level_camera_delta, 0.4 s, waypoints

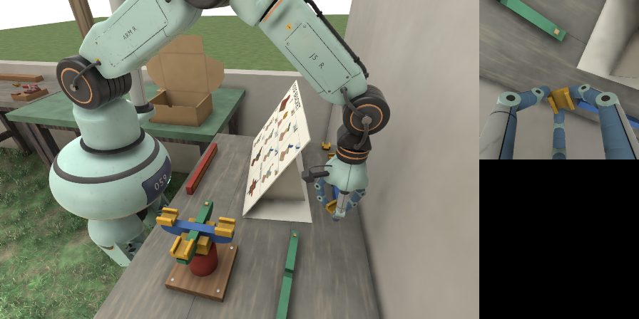R 219 431 403, 0 100 -1, 31 1 95, 34, tips 0 -24 147, 21 12 146, -22 13 146. Base. Camera 527, -1 57 82, 100 3 0

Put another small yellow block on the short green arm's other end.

R393429456500544501485t500509497i489494495m510493495 B500500500
